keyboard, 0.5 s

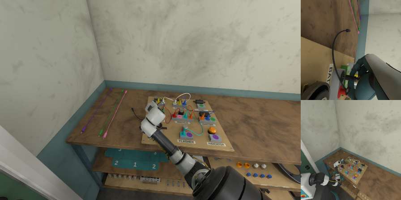R 59 520 570, 50 66 56, -72 -4 70, 1, tips 16 35 106, 18 57 109, 6 45 63, -10 43 56, -22 42 51. Base. Head -41 34. Camera 561, 2 60 80, 100 -4 0

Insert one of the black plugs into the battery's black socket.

> d2 f16 x1 thumb 1 1 -1
